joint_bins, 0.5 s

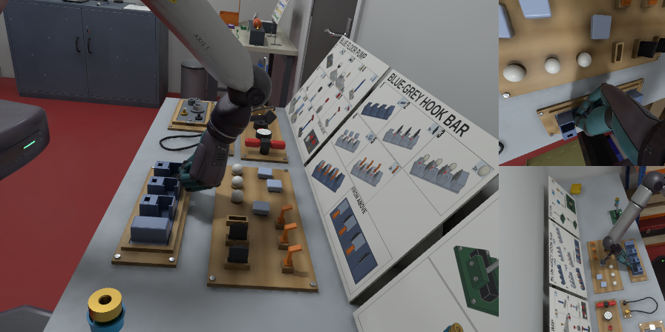R joints -9 48 22 91 -10 68 69, 397 213 35, -78 30 -55, 34 -54 -77, 0, tips 15 36 124, 16 54 125, 6 43 71, -10 40 63, -21 39 57. Torso joints 628. Camera 626 -427 424, -14 87 -47, 97 21 10

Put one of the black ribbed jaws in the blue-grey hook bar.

129 123 129 127 130 134 127 0 127 123 131 127 132 130 128 128 125 128 128 126 128 128 126 128
